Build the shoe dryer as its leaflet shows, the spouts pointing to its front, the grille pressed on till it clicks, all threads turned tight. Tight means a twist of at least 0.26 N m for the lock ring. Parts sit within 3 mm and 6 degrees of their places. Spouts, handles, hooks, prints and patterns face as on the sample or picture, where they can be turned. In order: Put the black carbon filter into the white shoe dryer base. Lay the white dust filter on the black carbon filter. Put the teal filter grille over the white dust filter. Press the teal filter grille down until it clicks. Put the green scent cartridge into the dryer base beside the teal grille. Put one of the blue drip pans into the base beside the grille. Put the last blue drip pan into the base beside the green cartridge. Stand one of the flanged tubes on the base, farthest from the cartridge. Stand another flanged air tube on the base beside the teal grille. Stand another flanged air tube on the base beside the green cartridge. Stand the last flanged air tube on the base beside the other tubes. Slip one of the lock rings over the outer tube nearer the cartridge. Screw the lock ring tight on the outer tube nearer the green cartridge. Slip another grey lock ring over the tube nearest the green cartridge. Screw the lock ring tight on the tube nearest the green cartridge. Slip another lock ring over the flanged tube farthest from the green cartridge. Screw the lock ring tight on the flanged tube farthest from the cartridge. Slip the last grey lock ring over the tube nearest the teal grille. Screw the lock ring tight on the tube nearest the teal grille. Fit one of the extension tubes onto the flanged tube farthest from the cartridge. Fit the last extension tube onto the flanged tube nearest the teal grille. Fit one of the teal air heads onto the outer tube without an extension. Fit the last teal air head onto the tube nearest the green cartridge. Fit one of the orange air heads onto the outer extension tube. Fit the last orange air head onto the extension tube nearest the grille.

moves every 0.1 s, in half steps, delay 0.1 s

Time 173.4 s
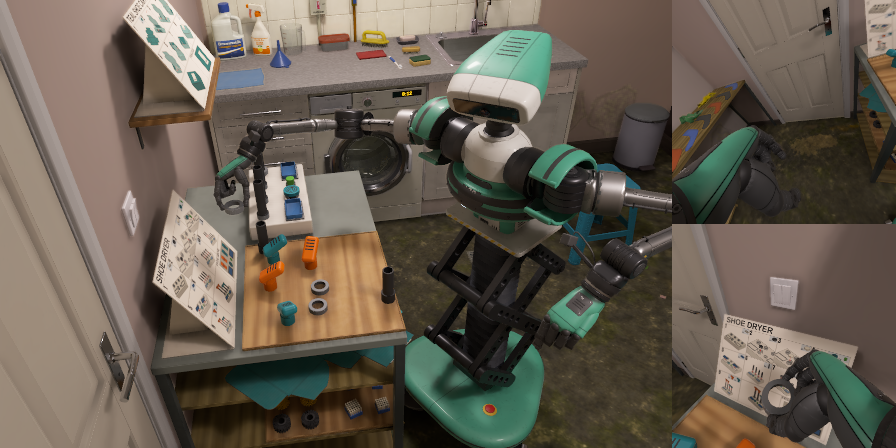C536 R413712578510584446402500482032t515514624i515578626m506544569r490541561l479540555e497694655 L594721453489598516581500558029t515484625i515423626m507456574r490459566l479461559e694682502

B489476467
B493486480
B497492490
B499490488
Rt501505500 B497479476
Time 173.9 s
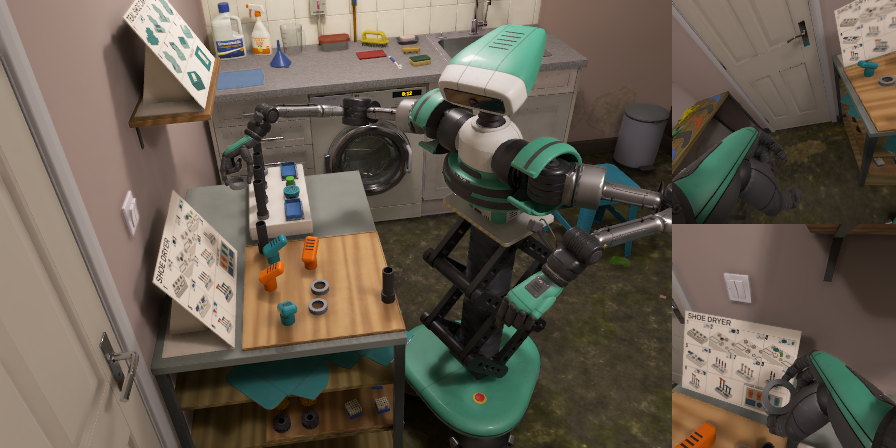C536 R412712604505584445400500490031t515514624i515578626m506544569r490541561l479540555e503694678 L581721464490598517586500551029t515484625i515423626m507456574r490459566l479461559e683682505

B494468462
B492459453
B492454448
B492454448
B492460452
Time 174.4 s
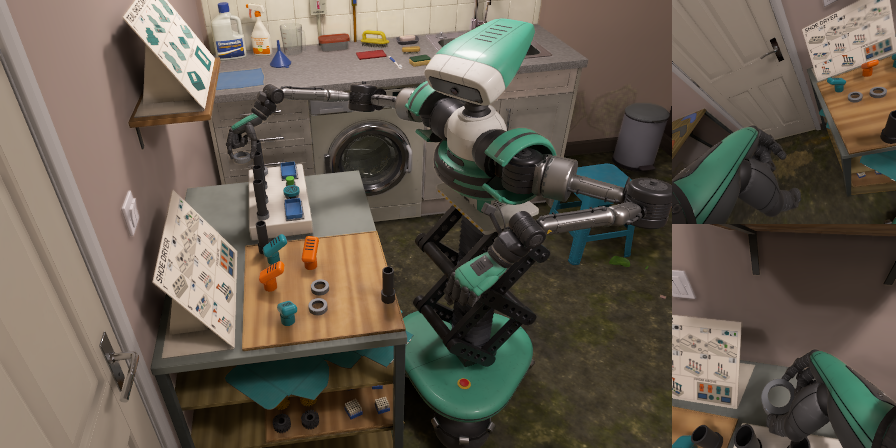C536 R409712657496584445400500507031t515514625i515578626m506544569r490541561l479540555e512694714 L552721490493598518593500536029t515484625i515423626m507456574r490459566l479461559e659682513

B494469462
B496479474
hold
hold
hold
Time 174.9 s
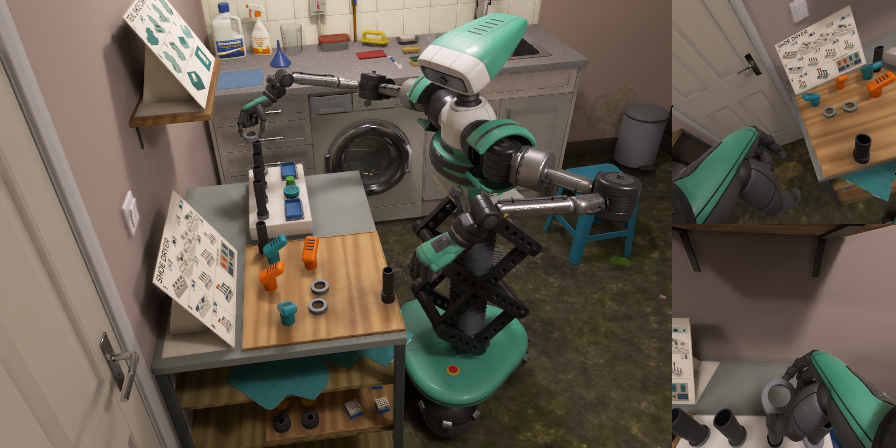C536 R412712681491583446401500515031t515514625i515578626m506544569r490541561l479540555e518694730 L541721503494598518596500528029t515484625i515423626m507456574r490459566l479461559e649682518

hold
hold
hold
hold
hold
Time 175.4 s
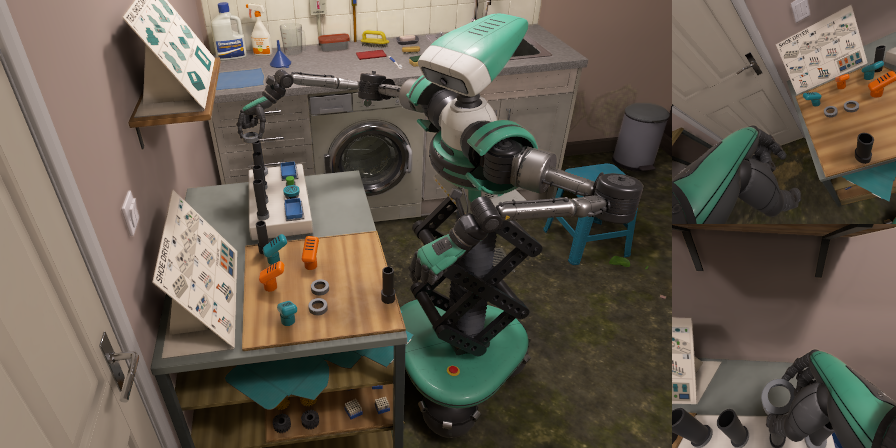C536 R412712680492584446401500515031t515514625i515578626m506544569r490541561l479540555e518694729 L541721502494598519596500528029t515484625i515423626m507456574r490459566l479461559e649682517

hold
hold
hold
R507508502500516500500
R512516503500532500500
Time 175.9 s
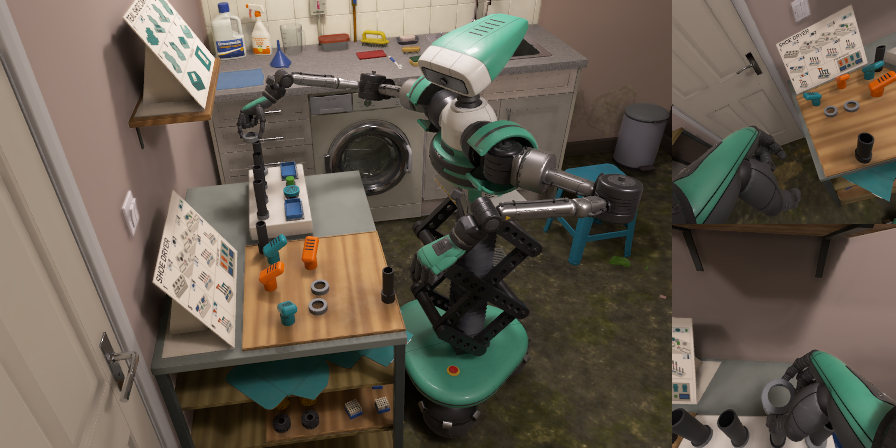C536 R412712680491584446401500516031t515514625i515578626m506544569r490541561l479540555e518694730 L541721502494598519596500528029t515484625i515423626m507456574r490459566l479461559e649682517

R516522501500540500500
R516524501500540500500
R514528499500540500500
R511528502499538498500
R508532501499532498500
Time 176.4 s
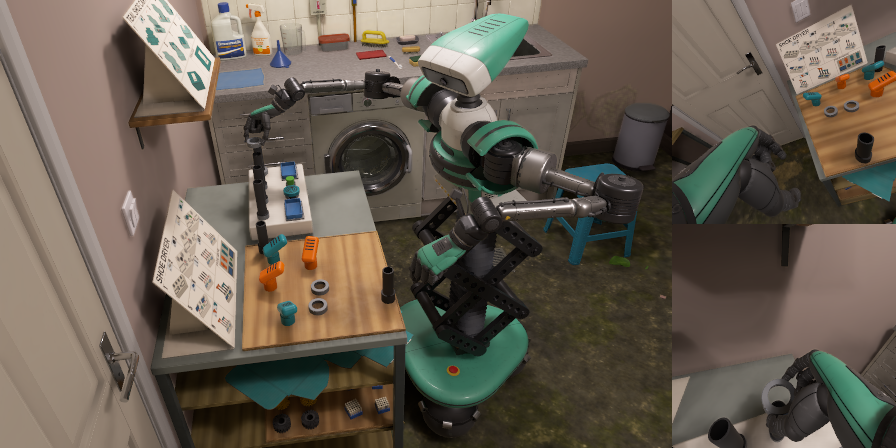C536 R415718680473584453413499548031t515514625i515578626m506544569r490541561l479540555e523693733 L541721502494598519596500528029t515484625i515423626m507456574r490459566l479461559e649682517

R506530501500526500500
R503520498500514500500
hold
hold
R501498502500500500500
hold
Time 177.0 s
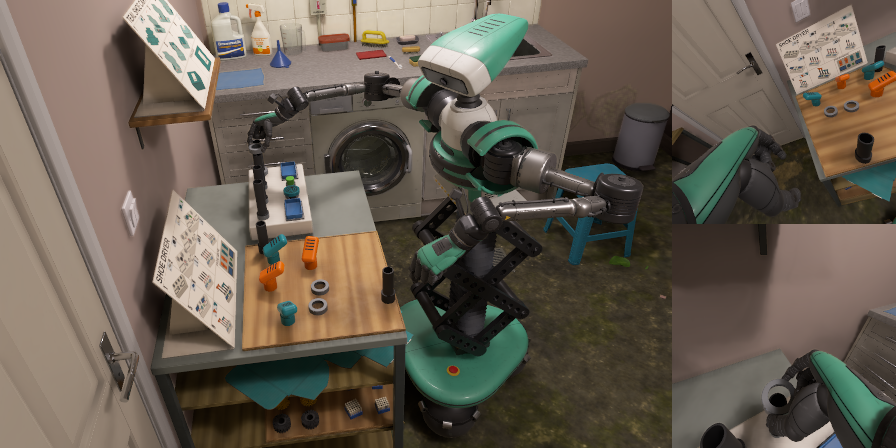C536 R415723680467584457421500561031t515514625i515578626m506544569r490541561l479540555e522695733 L541721502494598519596500528029t515484625i515423626m507456574r490459566l479461559e649682517

R500500500
R499504498
R499510498499500498500
R499512498
R499512498
R499510498498500501500
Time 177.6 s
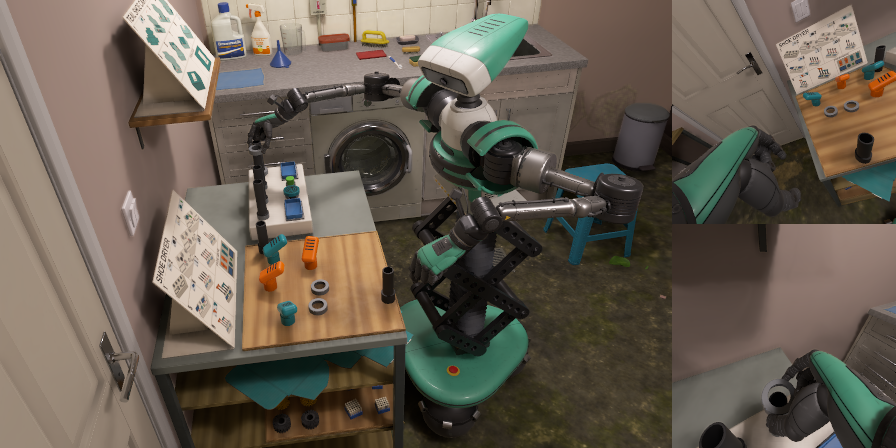C536 R415725680467584456421501561031t515514625i515578626m506544569r490541561l479540555e522695733 L541721502494598519596500528029t515484625i515423626m507456574r490459566l479461559e649682517

hold
R500504500
R500506500
R500510500
R500512500
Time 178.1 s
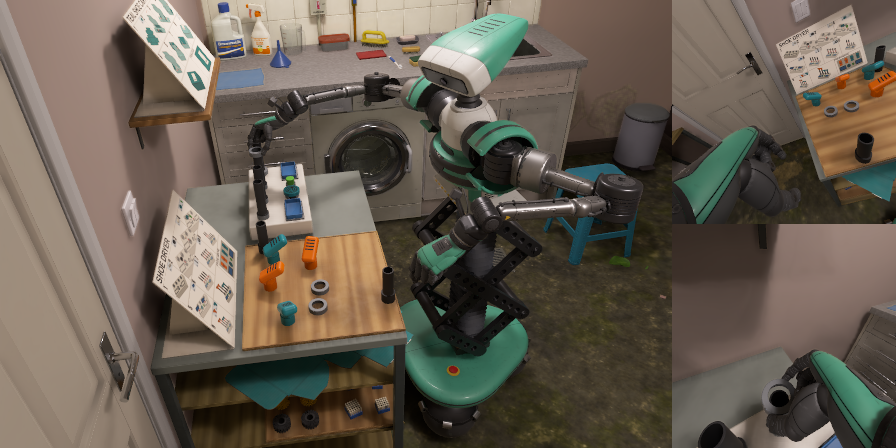C536 R415727680467583456421501561031t515514625i515578626m506544569r490541561l479540555e522696733 L541721502494598519596500528029t515484625i515423626m507456574r490459566l479461559e649682517

R500512500
R500512500
R500512500
R501512502
R501510502
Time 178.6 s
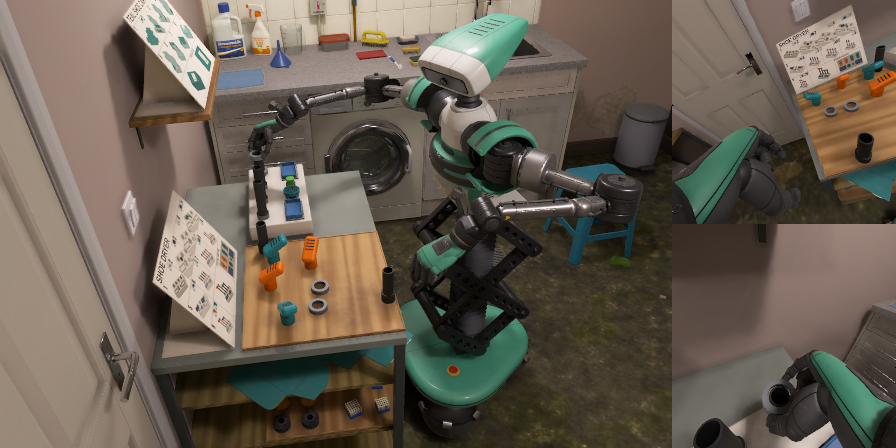C536 R415730680467583456421501561031t515514625i515578626m506544569r490541561l479540555e523697733 L541721502494598519596500528029t515484625i515423626m507456574r490459566l479461559e649682517

hold
hold
hold
hold
R500518500t499504499
R500540500
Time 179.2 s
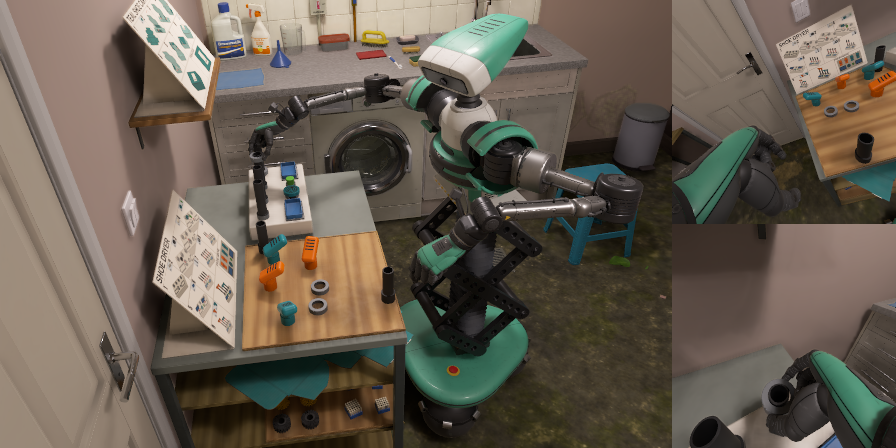C536 R415732680467583456421501561031t515514625i515578626m506544569r490541561l479540555e523697733 L541721502494598519596500528029t515484625i515423626m507456574r490459566l479461559e649682517

R499562498
R498572501
R500578500
R500576500e494514492
R499562498
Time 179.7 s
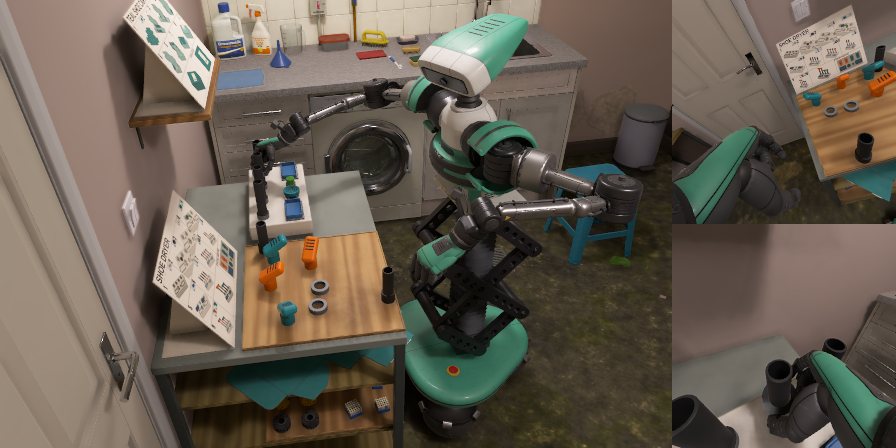C536 R415749680467583456421501561031t514514624i515578626m506544569r490541561l479540555e523701732 L541721502494598519596500528029t515484625i515423626m507456574r490459566l479461559e649682517

R500546500
R500532500
R502520499500502500500t501504500
R502508499500516500500
R503502500500530500500
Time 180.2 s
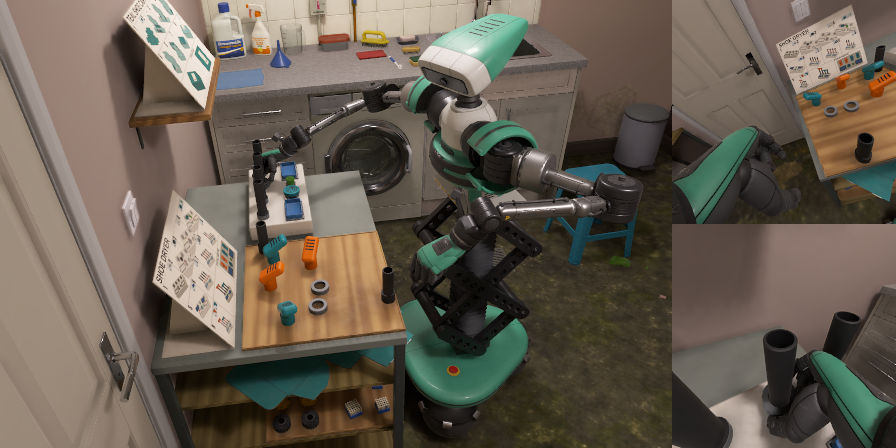C536 R415758680466583456422501562032t514514624i515577626m506544569r490541561l479540555e522704731 L541721502494598519596500528029t515484625i515423626m507456574r490459566l479461559e649682517

R503502498500538500500
R503502498499540498500
R503502498499540498500
R503502498500538500500
R502500499502524499500
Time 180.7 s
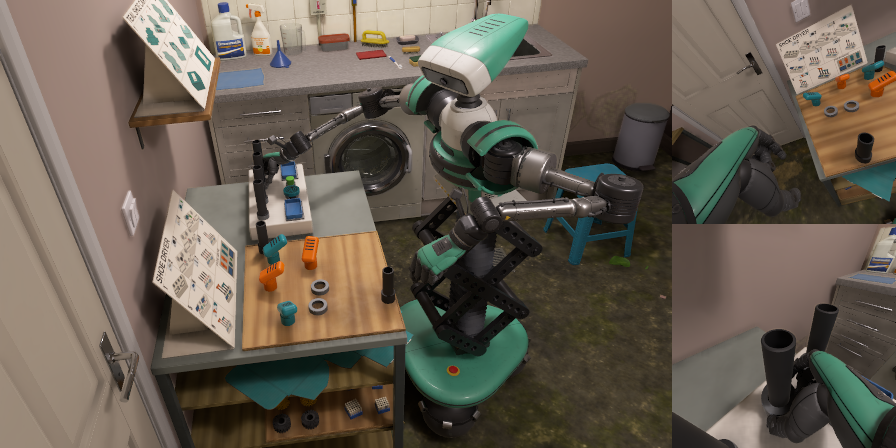C536 R415759680454583469446502584032t515514624i516577626m506544569r490541561l479540555e519708726 L541721502494598519596500528029t515484625i515423626m507456574r490459566l479461559e649682517

R500500500502510499500
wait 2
Rt501504500i500497500
Rt500501500i500499500
R500498500t500499500i500501500
R500496500500498500500t500499500i500502500
R500490500497486500500t500498500i500502500
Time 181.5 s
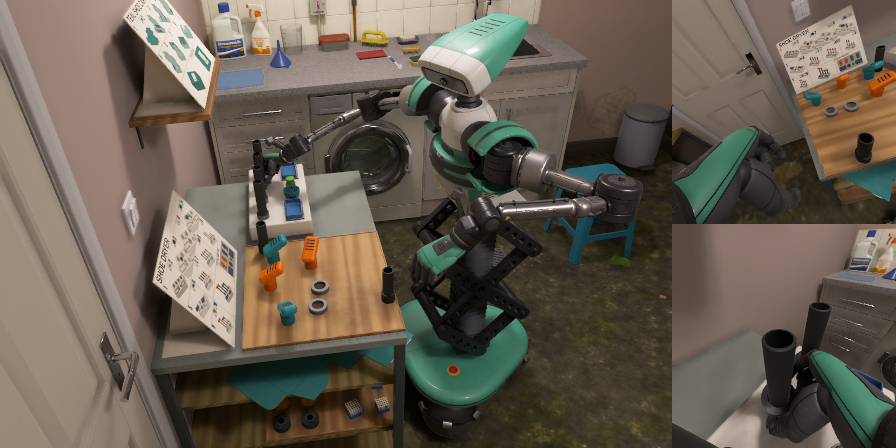C536 R415758680452583473453501588033t515513624i516578626m506544569r490541561l479540555e517709724 L541721502494598519596500528029t515484625i515423626m507456574r490459566l479461559e649682517

R502484499496472501500t500497500i500503500
R503480500494462499500t500494500i500506500m500500501r500500501l500500501
R503482500494460499500t500496500i500506500m500500503r500500502l500500502
R503486500494460499500m500500504
R504492499494460499500i499502500m500500504r500500502l500500502
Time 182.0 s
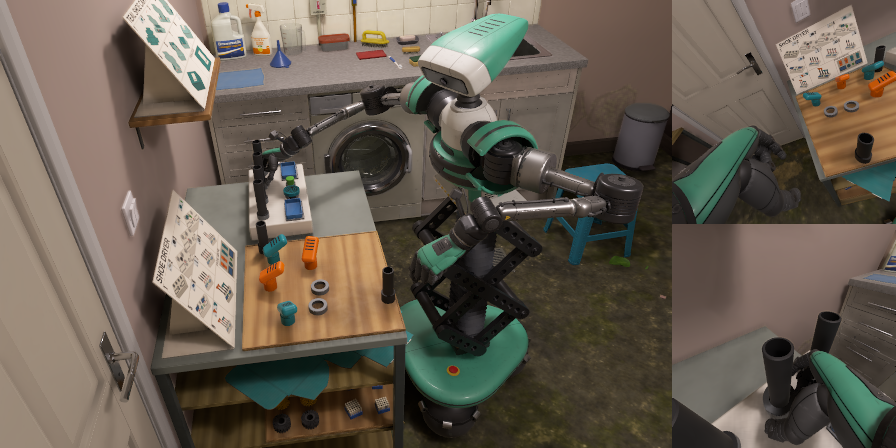C536 R416755679460583460433504574041t515508624i516584626m506543570r491541562l479540556e521705729 L541721502494598519596500528029t515484625i515423626m507456574r490459566l479461559e649682517

R503494500494460499500r499500502
R502494499494464499500
R502504499497478500500m500500501r500500502l500500501
R503514498
R504516499r500499501
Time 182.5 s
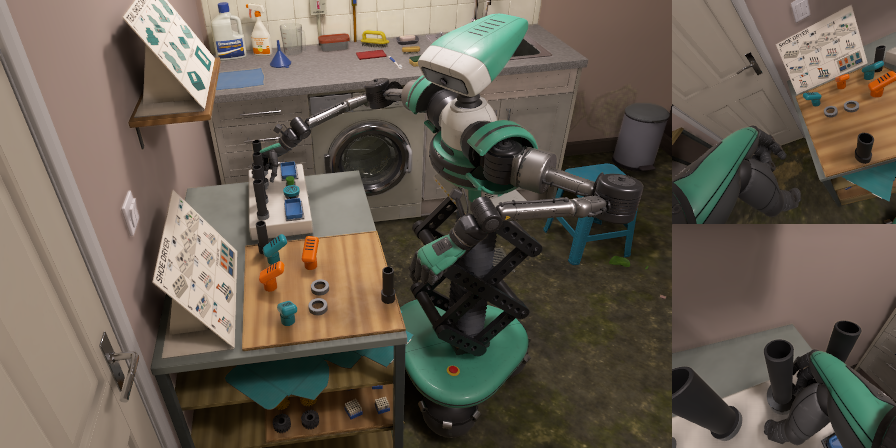C536 R417755678476581446414507550043t515507624i515586626m506543574r490541565l478540559e525702733 L541721502494598519596500528029t515484625i515423626m507456574r490459566l479461559e649682517

Rl501499501
R502506499500500500500
R500506500
hold
R503504500i499498499
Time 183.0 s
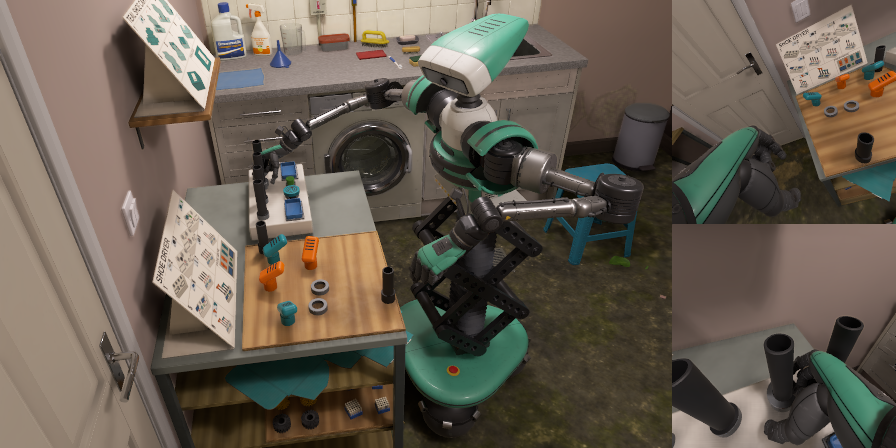C536 R418755678475581446414506550043t515507624i515587626m506543574r490540566l479539560e525702733 L541721502494598519596500528029t515484625i515423626m507456574r490459566l479461559e649682517

R512504509499508498500
R523504515499516498500
R535502514500520497500
R540502503502520499500
R540504490502520499500i499497500e509490508
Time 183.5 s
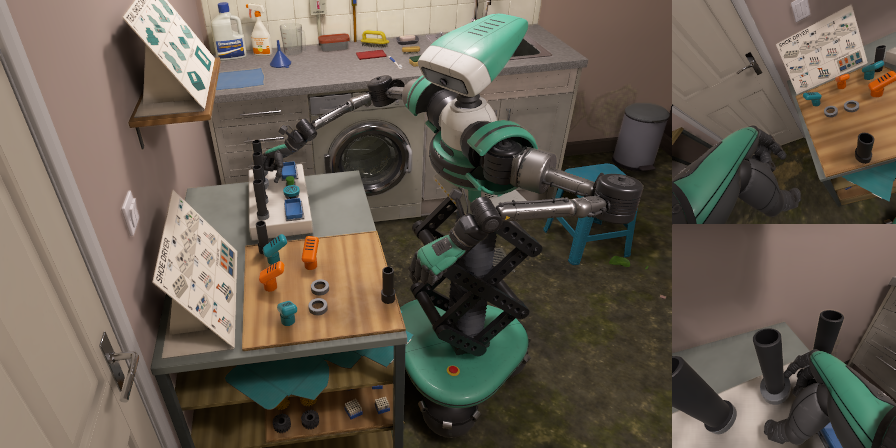C536 R422755681470581449419507558043t515507624i515588625m506543574r490540566l479539560e528701736 L541721502494598519596500528029t515484625i515423626m507456574r490459566l479461559e649682517

R536504478499520498500e501496502
R528504464499520498500i500495501e491508492
R520504456499520498500
R506504448499520498500i501493501
R496504448499518498500
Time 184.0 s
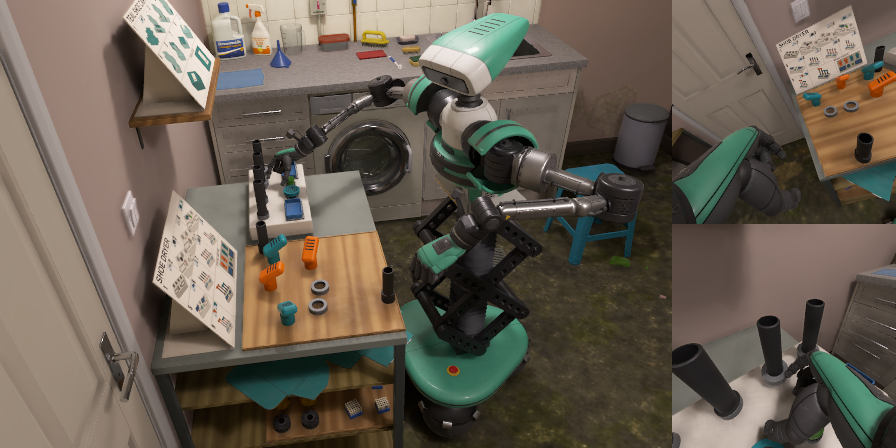C536 R429755675461581456431506572044t515507624i514588625m506543574r490540566l479539560e528701736 L541721502494598519596500528029t515484625i515423626m507456574r490459566l479461559e649682517

R493498463i501496501
R497488490499502498500i501500500
R504486532499488498500i500503500
R506492565500474500500
R481498571500468500500
